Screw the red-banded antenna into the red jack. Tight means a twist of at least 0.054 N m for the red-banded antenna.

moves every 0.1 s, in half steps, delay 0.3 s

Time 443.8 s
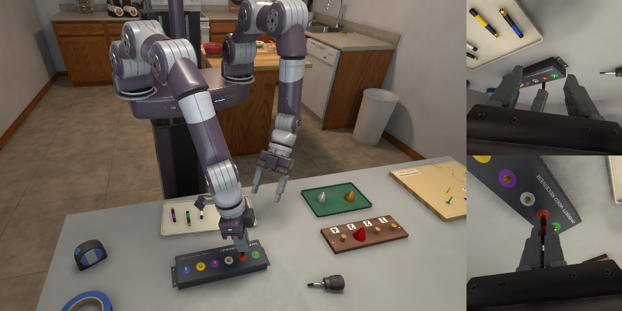C535 R512651362525597493526500597008e470543404 L530642400473583452585496447064e538526446

R499500502501536498500
R499500502501536498500
R499500502501536498500
R499500502501536498500
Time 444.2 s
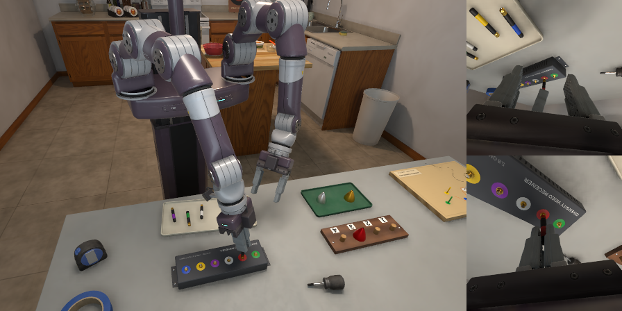C535 R512651362521597486552500585008e472542406 L530642400473583452585496447064e538526446

R499500502501538498500
R499500502501538498500
R499500502501536498500
R499500502502536496500
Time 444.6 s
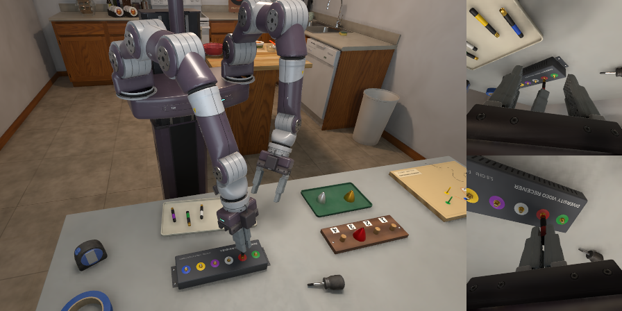C535 R512651361517597481574501567008e474541407 L530642400473583452585496447064e538526446

R498500504501536498500
R498500504501536498500
R498500504501536498500
R498500504501538498500
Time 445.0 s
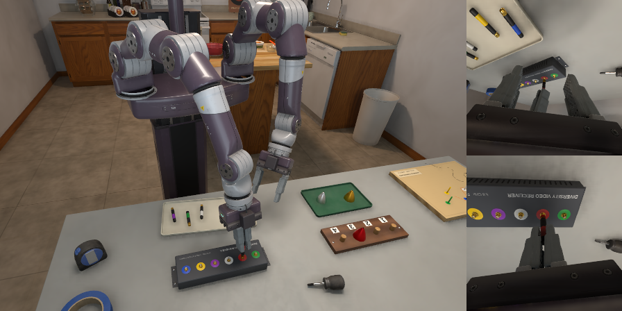C535 R512651361511597477590500543008e476541409 L530642400473583452585496447064e538526446

R498500504502538496500
R500500504502536496500
R500500504501536498500
R500500504501536498500
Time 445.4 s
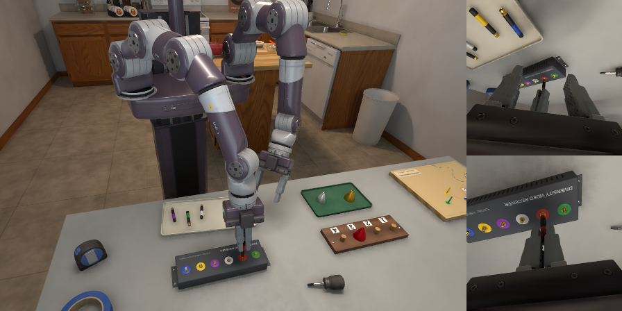C535 R511651361503597474599501516008e478543411 L530642400473583452585496447064e538526446

R498500504502536496500
R498500504502536496500
R500500504501536498500
R500500504501538498500
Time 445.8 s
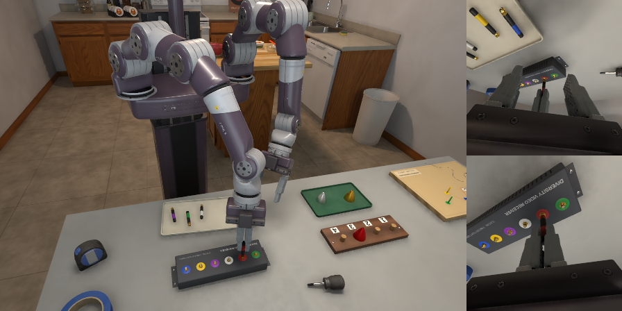C535 R511651361496596474599501488008e480545412 L530642400473583452585496447064e538526446

R500500504502538496500
R500500504502536496500
R500500504501536498500
R500500504501536498500
